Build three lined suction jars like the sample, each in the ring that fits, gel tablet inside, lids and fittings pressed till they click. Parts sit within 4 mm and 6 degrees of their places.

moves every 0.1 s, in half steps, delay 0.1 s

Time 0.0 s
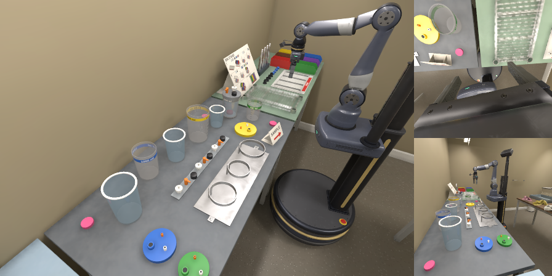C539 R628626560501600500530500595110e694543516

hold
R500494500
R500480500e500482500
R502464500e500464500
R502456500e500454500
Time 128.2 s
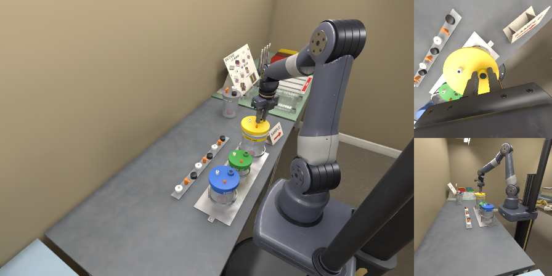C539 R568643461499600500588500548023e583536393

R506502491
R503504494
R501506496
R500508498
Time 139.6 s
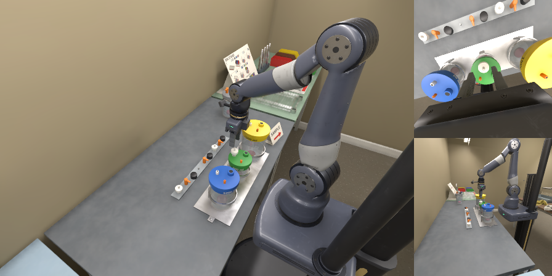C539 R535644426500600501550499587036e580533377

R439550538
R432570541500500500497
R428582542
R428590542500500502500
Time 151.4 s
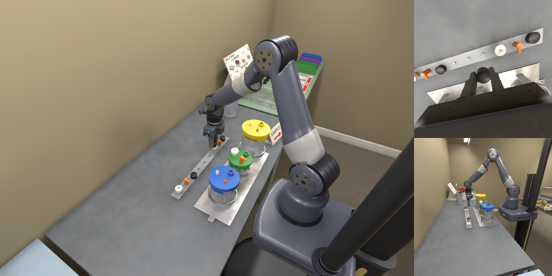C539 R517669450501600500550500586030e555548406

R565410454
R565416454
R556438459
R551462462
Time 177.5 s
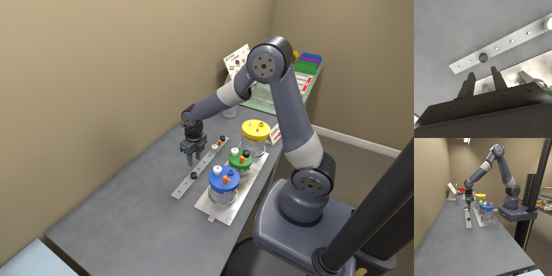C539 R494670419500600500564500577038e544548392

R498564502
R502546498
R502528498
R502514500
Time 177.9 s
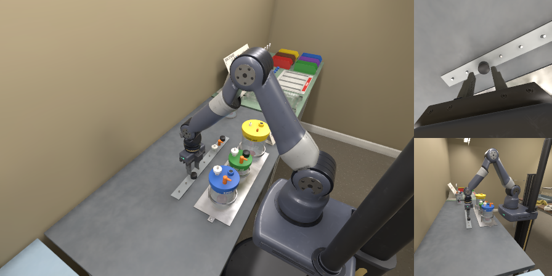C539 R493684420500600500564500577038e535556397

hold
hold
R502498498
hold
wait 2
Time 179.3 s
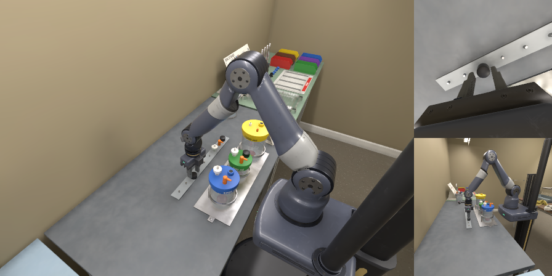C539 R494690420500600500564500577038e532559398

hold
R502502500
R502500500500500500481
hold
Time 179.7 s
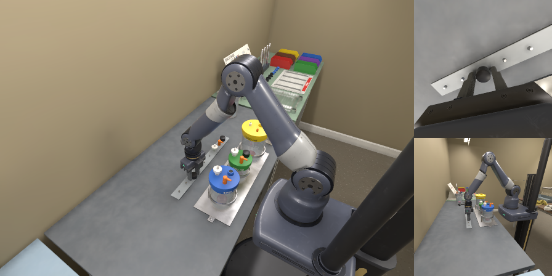C539 R493693420501600500564499577038e531561399

hold
hold
hold
hold
R502464498
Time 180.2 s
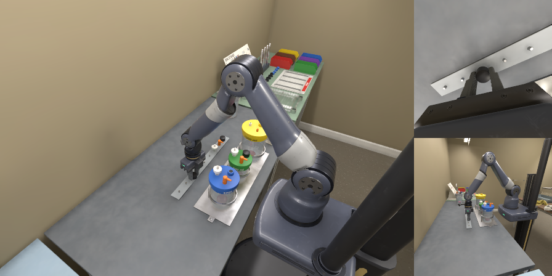C539 R493693420501600500564499577029e530561399

R502428498
R502400498
R504394499
R516400491
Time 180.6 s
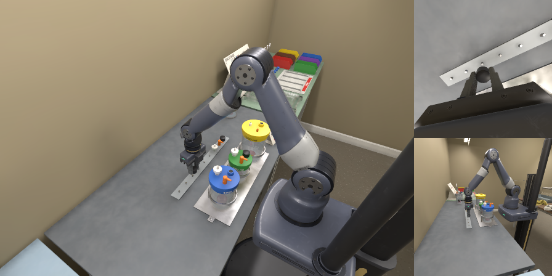C539 R494680420501600500564499577029e537554395

R528416480498496500500
R544414467498494500500
R560406458500492500500
R567404451500492500500
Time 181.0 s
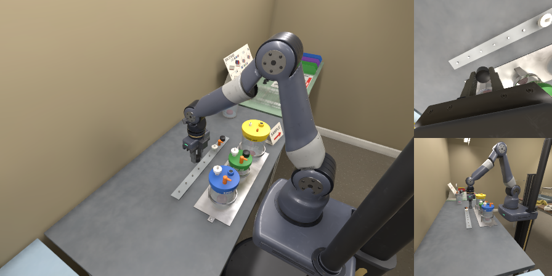C539 R499660416500600500562500578029e552542387

R567406451500492500500
R562422456498492498500
R558444459498492498500
R563470454498492500500
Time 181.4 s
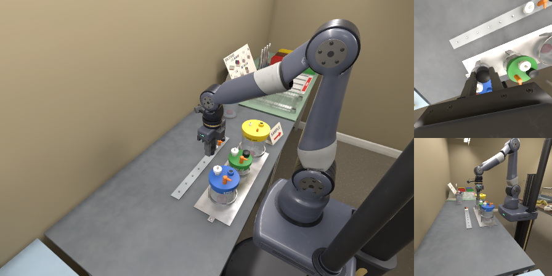C539 R513641406500600500557500582029e575534374

R572492448500490500500
R567510451500490498500
R554522461
R530540479498496500500
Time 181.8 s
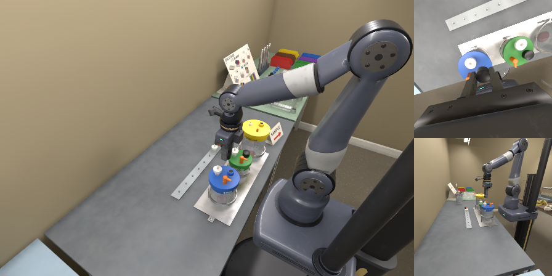C539 R527638395500600501551499586029e591532366

R511552494
R500544502
R500528502
R502514500
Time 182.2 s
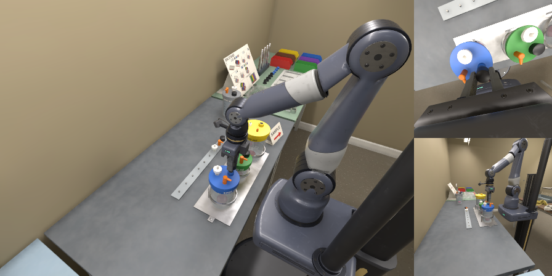C539 R531647393501600500550500587029e588532367

hold
hold
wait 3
R498500502
hold
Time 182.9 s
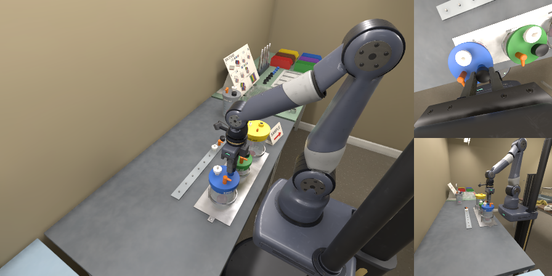C539 R531649392500600500550500587029e587532368

R500500502
hold
hold
R500502500
R500504500
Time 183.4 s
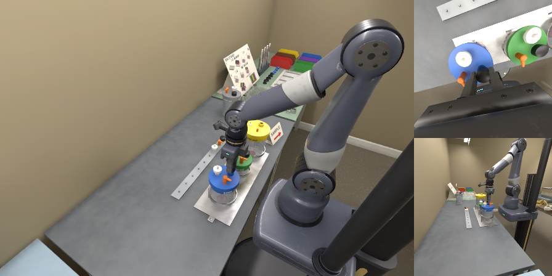C539 R531649393500600500550500587029e587532368

hold
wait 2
R502500500
R501504496
R499508496498500498500
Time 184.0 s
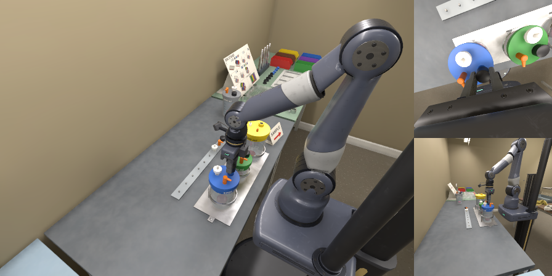C539 R531650392500600500550500587029e586532368

R500510498
R500510500
R500512500
R500512500
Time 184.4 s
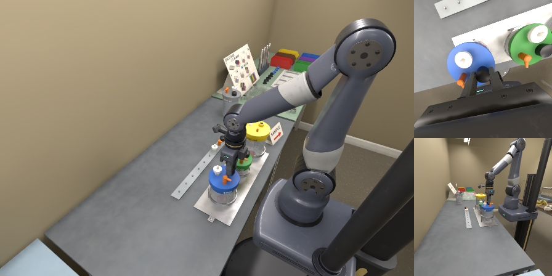C539 R530652392501600499550500587029e584533369

R502510500
R502510502
R502512502
R500512500
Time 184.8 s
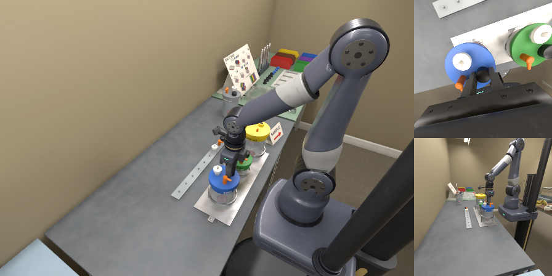C539 R531654392501600499550500587029e582533370

R500514500
R500518500
R500522502
R500500502
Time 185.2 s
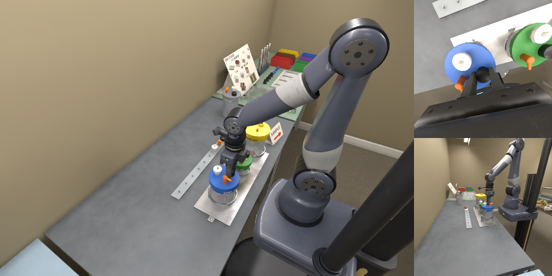C539 R531654392501600500550500587029e581533370

hold
R500500500500500500500
hold
hold
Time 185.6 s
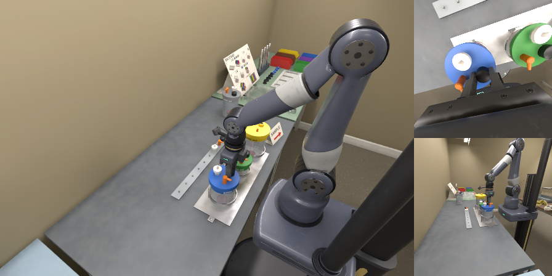C539 R530654392501600500550500587029e582533370

hold
R500500500498500500510
hold
hold
hold
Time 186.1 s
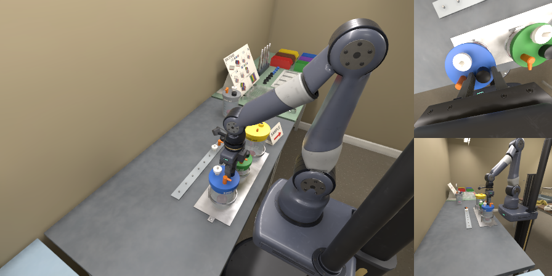C539 R530654392501600499550500587039e581533370

R502484500
R502452500
R501430504
R500428514
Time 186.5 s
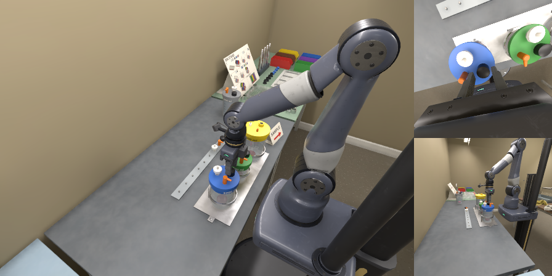C539 R530648392501600499550500587039e586532368

R496446534
R492476559
R488504583500500500500
R482524602
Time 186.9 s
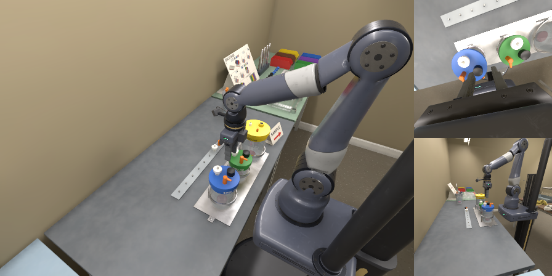C539 R529639401501600499550501587039e590532366

R482538613502500500500
R482550617
R482558617
R482564615
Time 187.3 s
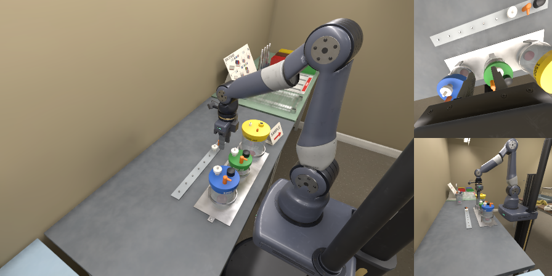C539 R525647425501600498550501587039e575534379

R482568613504500501500
R483570611
R483572607
R484576605
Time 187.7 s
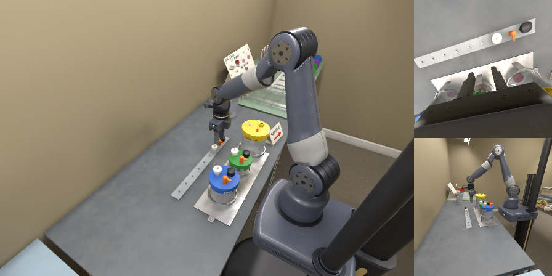C539 R521662449501600499550501587039e561543400

R485572589
R489564565
R494548535
R498534514
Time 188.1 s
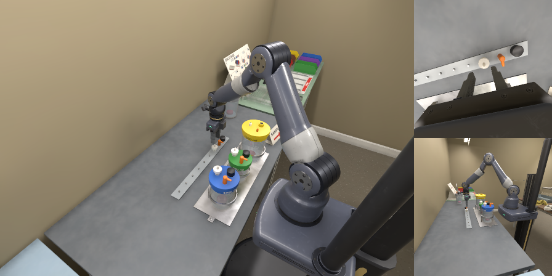C539 R518677466501600499550501587039e553557417

R500520502
hold
hold
R502500498
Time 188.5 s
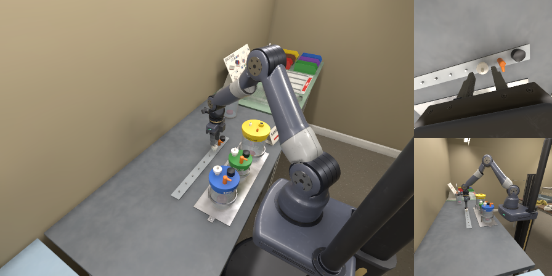C539 R518680467501600500550500587039e551560420

hold
R500512498
R501536496
R501550496
R500546498
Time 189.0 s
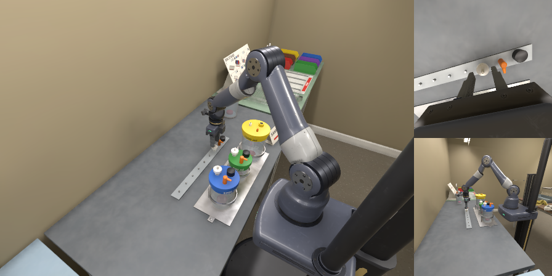C539 R518684467500600500550500587039e550562422

R500530500
hold
R502502498
R502498498500500500481
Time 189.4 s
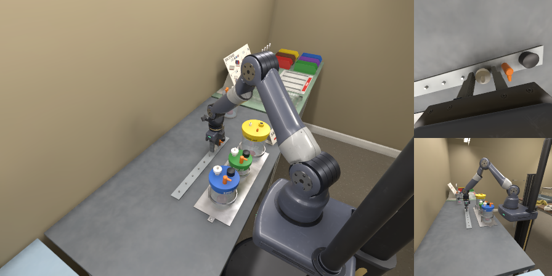C539 R518691466501600500550500587039e548566424

hold
hold
hold
hold
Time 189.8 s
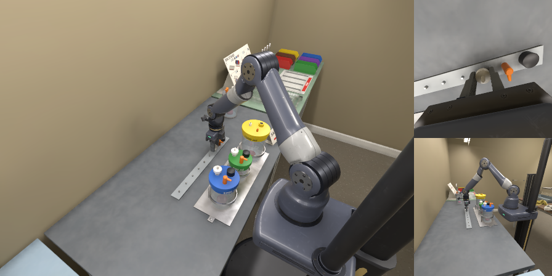C539 R518691466501600500550500587030e548566424

hold
hold
hold
R503498496
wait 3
R502468500
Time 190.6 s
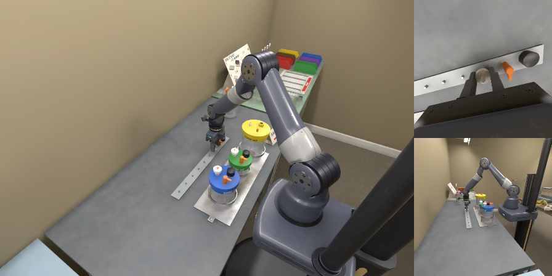C539 R518691466501600500550500587030e548566424

R502434498
R511406496
R519390495
R534384494
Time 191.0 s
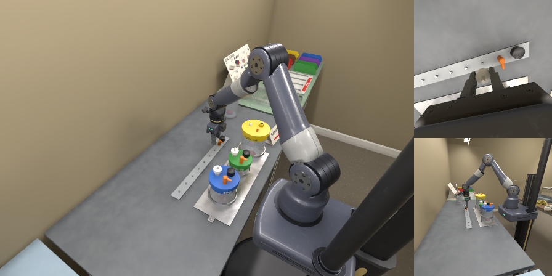C539 R519676466500600500550500587030e552558419

R548390490
R557390490
R563394489
R569402488
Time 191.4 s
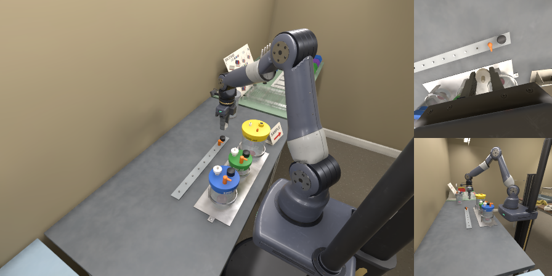C539 R529652464500600500550500587030e564545407

R580410485
R593434482
R598462483
R579496487
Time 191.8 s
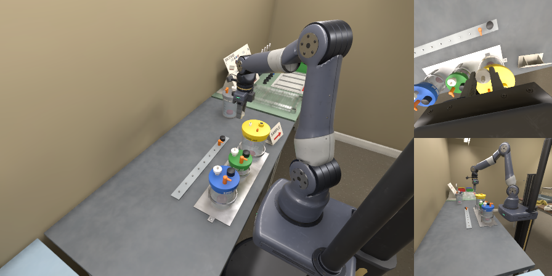C539 R547635460500600500550500587030e576537394

R552520491
R525528496
R508524499
R502514500
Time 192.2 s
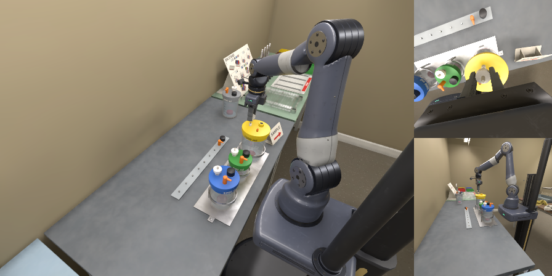C539 R557638459500600499550500587030e580536391

hold
hold
R500500500
R500502500
R500506500502500500500
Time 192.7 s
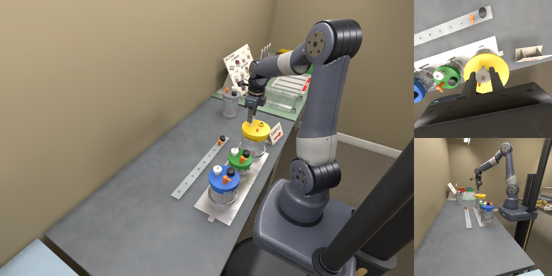C539 R557640459500600499550500587030e580536392

R502506500
R502506500
R502508500
R500510500
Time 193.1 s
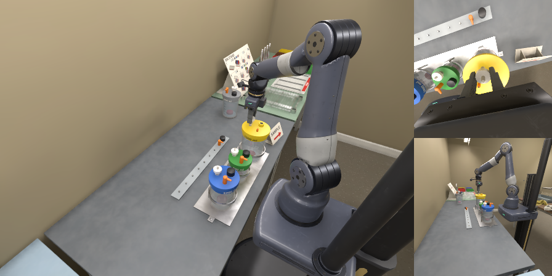C539 R557641459500600500550500587030e580536392

R500512498
R500512498
R500512500
R500510500
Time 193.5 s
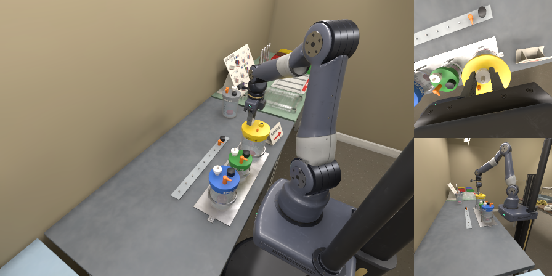C539 R557644459500600500550499587030e580537393

R500510500
R500510498
R502516498
R502520500
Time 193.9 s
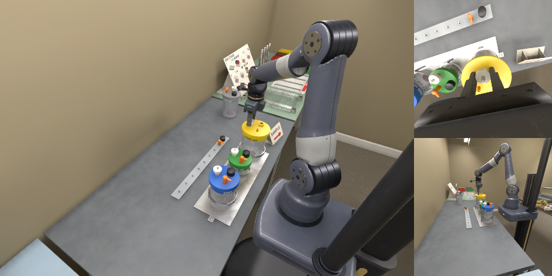C539 R557645459500600501550499587030e579537394

R502522500
R500500500
hold
hold
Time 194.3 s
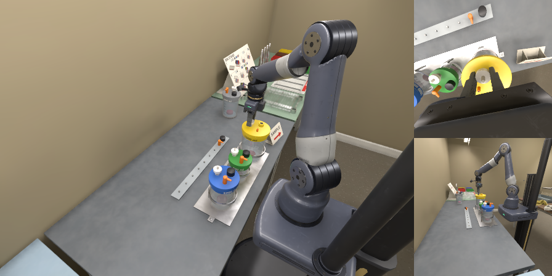C539 R557645459500600500550500587030e579537394

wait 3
R502500500500500500510
R502500498
hold
hold
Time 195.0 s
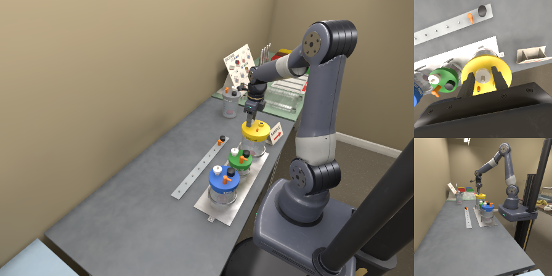C539 R557645459500600500550500587040e579537394

R500496500
R500470500
R500440500
R498430502
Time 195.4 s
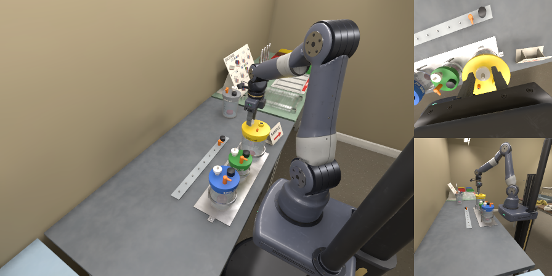C539 R557641459500600500550500587040e580537393

R491440505500500500495
R471470515
R448504528500500500492
R432542539
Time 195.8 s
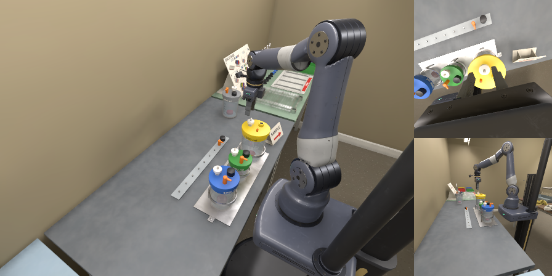C539 R553631461500600500550499587040e580536389

R425570544
R423586543500500502491
R426592542500500502495
R430594539
